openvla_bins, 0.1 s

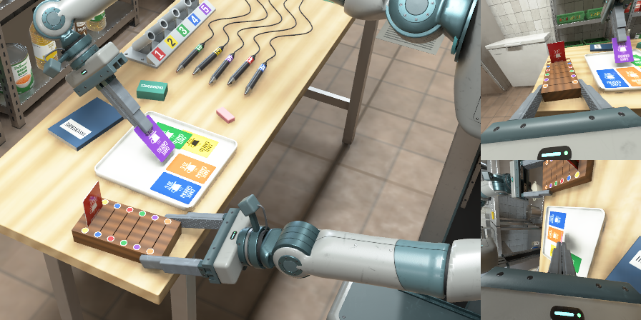R -189 -67 1291, 61 74 28, -66 28 70, 0. L -139 141 1154, -89 0 45, 34 -65 68, 88. Camera 1789, 4 -72 -69

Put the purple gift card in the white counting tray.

128 128 128 128 128 128 0 128 128 128 128 128 128 154
